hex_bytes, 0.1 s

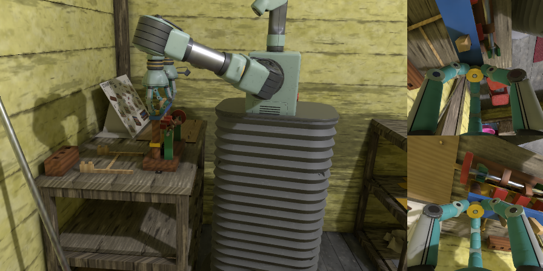R -152 268 1436, 0 100 0, -30 0 -95, 23, tips 0 -20 146, 17 10 146, -17 10 146. L -169 267 1201, 0 100 0, 98 0 20, 23, tips 0 19 146, 18 -9 146, -17 -10 146. Base. Camera 1253, 1 29 96, 100 -3 0

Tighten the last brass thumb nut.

7FA7F58017FB7EDA35F098007E581A83480E8277CC8188278007FF7F580B806A3DF248008318168347E18277C87EE824800800800
